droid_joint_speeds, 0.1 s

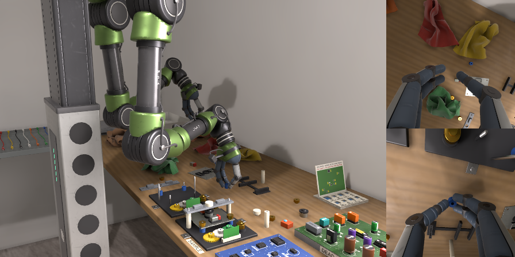R joints -27 -15 114 -35 -101 -84, 361 -137 848, 3 10 -99, -28 96 9, 6, tips 0 -11 145, 12 12 146, -12 11 147. L joints 22 -2 126 45 -106 99, 467 290 1005, 27 5 -96, 29 -96 3, 20, tips 0 20 146, 12 -18 147, -12 -18 147. Torso joints 690. Base. Camera -327 -1188 1330, 46 86 -22, 88 -47 -2

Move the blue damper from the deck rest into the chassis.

[-0.25, -0.55, 0.54, 0.33, -0.11, 1.69, 1.00, 0.000, 0.000, 0.000, 0.000, 0.000, 0.000, 0.000, 0.000, 0.000, 0.00, 0.00, -0.01, 0.00, 0.00, 0.00, 0.84, 0.000, 0.000, 0.000, 0.000, 0.000, 0.000, 0.000, 0.000, 0.000, 0.000, 0.000, 0.000, 0.00]
